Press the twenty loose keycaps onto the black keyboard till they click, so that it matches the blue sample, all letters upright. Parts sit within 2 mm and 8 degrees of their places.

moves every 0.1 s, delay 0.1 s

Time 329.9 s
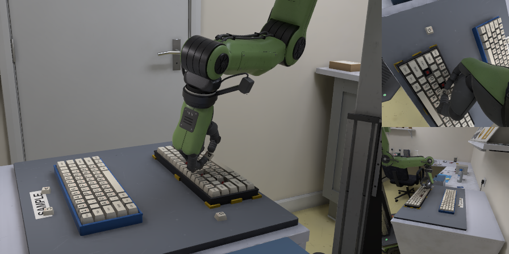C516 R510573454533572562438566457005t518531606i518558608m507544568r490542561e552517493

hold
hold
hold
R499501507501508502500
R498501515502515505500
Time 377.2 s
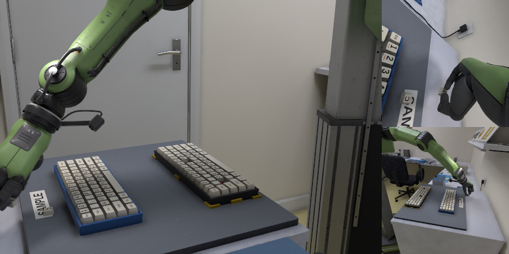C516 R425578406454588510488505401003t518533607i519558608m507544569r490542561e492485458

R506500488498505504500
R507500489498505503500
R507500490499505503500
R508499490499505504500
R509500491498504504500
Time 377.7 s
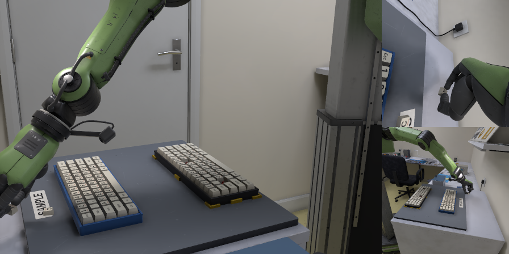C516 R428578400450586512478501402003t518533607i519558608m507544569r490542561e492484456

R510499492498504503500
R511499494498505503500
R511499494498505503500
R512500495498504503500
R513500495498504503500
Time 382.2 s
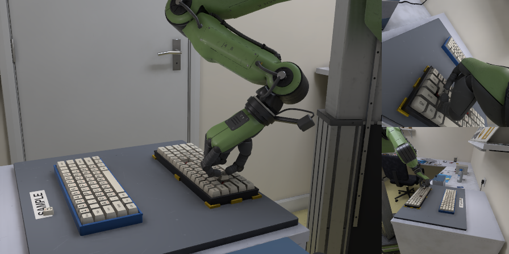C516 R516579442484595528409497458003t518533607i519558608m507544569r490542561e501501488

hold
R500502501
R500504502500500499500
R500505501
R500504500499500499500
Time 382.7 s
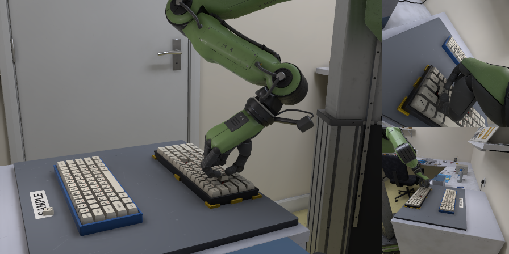C516 R516580443484595528409497458003t518533607i519558608m507544569r490542561e501502488

hold
hold
hold
R501501500
hold
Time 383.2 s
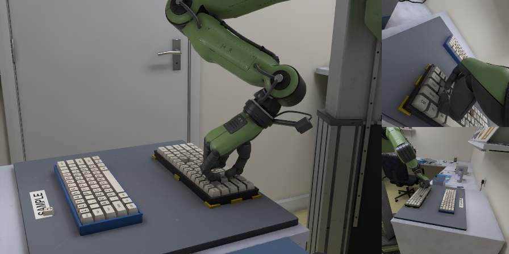C516 R516581443485595527409498458003t518533607i519558608m507544569r490542561e501501488

R500501500500500500500
hold
hold
R501500500
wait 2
R500501499500500500500
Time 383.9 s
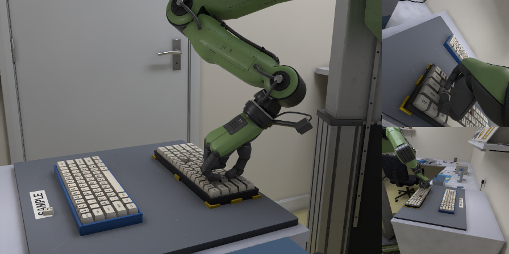C516 R516581443486595527409498458003t518533607i519558608m507544569r490542561e501502489

R500502499
hold
hold
hold
Rt499501500i500498499
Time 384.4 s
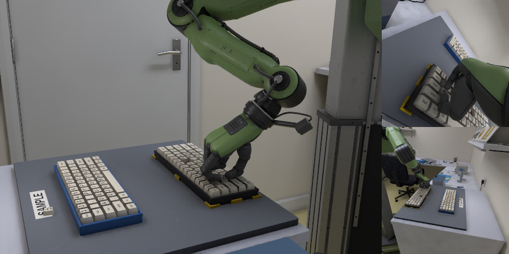C516 R516581442486595527409498459003t518532607i519558608m507544569r490542561e501502489

R500500500t500500499i500500501
Rt500498500i500502500
Rt500497501i500503500
Rt500496500i499505500
Rt500494501i499509500m500500501r500500501
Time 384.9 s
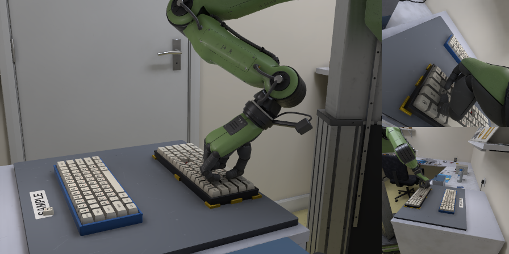C516 R516581442486595527409498458007t518530607i518560608m507544569r490542561e501502489

Rt500494501i499509500m500500503r500499503
Rt499496500i499507500m500500504r500499504
R501500500501499500500t499498499i499501500r500499504
R504497502503494499500i500499500m499500502
R507495505506490498500t500502499i500498500
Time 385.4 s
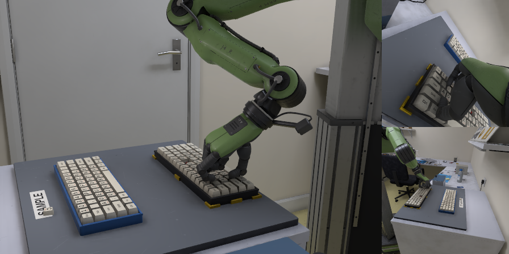C516 R517581442486595528410499457017t517524607i517569608m507544573r490540565e501501488

R508496505506489498500t500503500
R507499505505490497500
R506501504505491497500
R506501504505492497500
R505501503502496498500
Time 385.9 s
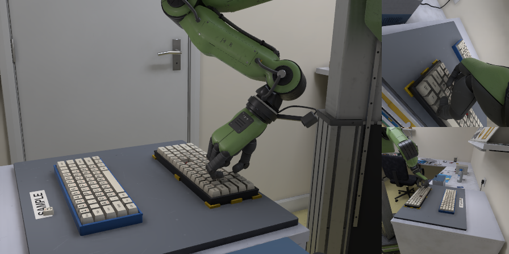C516 R520580445484592535420508441014t517526607i517567608m506544574r490540566e498497486

R503501501499501499500
R502502500498504499500
R501503500498504499500
R501504500499504499500
R500507501500504499500
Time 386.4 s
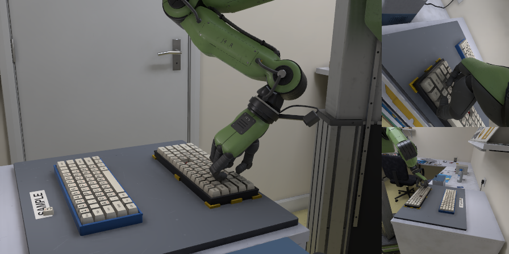C516 R521581446487593534418509443014t517527607i517567607m506544574r490540566e500498488

R500508501500503499500
R499509501500502499500i500499502
hold
hold
Ri499500505
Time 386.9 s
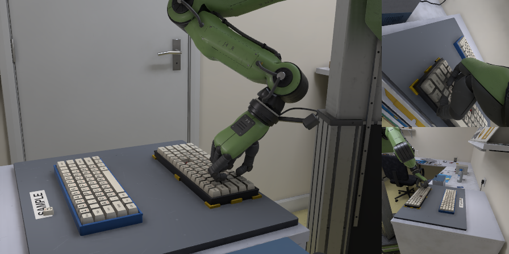C516 R521582445488594533416508447013t517527607i518567605m506544574r490540566e501500490

hold
Ri499501506
R499508503
R497509504502499499500
Ri499502506
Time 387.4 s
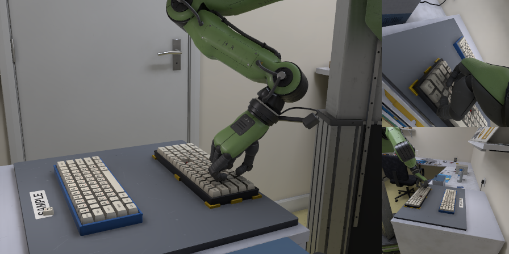C516 R521581445487594533416507446012t517527607i518565606m506543574r490540566e500499488

R499509504
R502509502502500498500i499504506
R504509501502501497500i499505506
R504509501501501497500
R502509501
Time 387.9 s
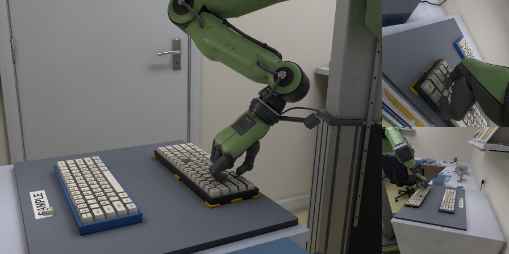C516 R522581445488594533415507447014t517527607i517568608m506544574r490540566e502501490

R499504501503495499500i499503505
R497498501504491500500
R495496501506489502500i499503504
R493496500507490503500
R493495500507491504500i500500499
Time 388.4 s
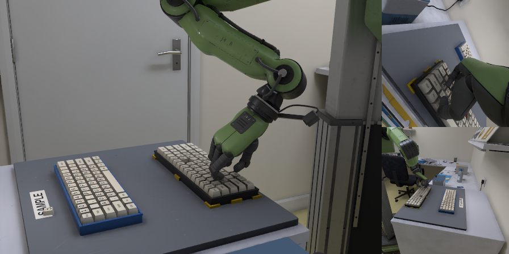C516 R519579445480591537423509436015t517527607i516570613m506544574r490540566e498496484

R494495499506491504500i501498496
R496497498504494502500i501498496
R498499499i501498497
hold
hold
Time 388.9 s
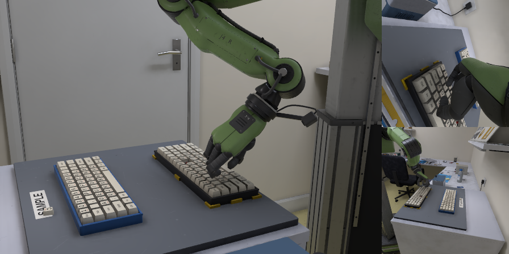C516 R517578445474588540429511431014t517527607i518567608m506544574r490540566e496494481

hold
hold
R495499493498503502500
R490497485495506505500
R485495478492508506500
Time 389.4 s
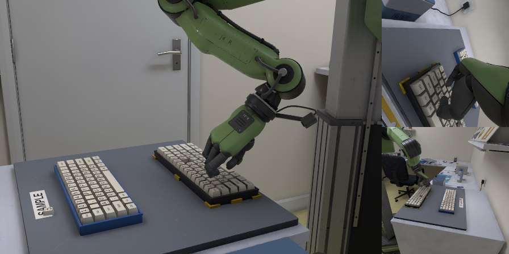C516 R515577442473588538425506434014t517527607i518567608m506544574r490540566e497497482

R482493473490509508500
R479492469490511508500
R478491468489512508500
R476489468489512508500
R476488468489512508500
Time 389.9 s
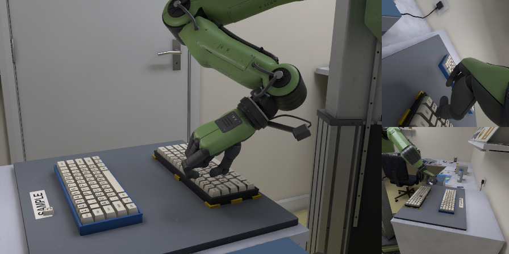C516 R504573425467590528414483451014t517527607i518567608m506544574r490540566e500506479

R476487467489513507500
R475486467488513507500
R474485468488513506500
R474484469489513505500
R474484469489514504500
